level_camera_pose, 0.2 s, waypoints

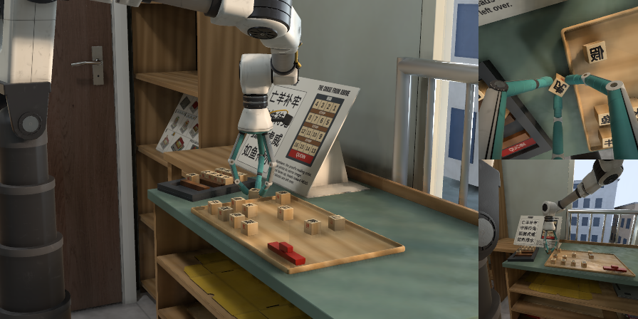R 39 460 1730, 0 100 0, -31 0 -95, 25, tips 0 -17 199, 17 9 200, -19 10 200. Base. Camera 1267, 0 22 98, 100 0 0
R510615682500600500469500405025t500500500i500500500m500500500 B500500500

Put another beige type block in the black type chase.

R510615682500600500468500405011t500502499i494497498m507497497
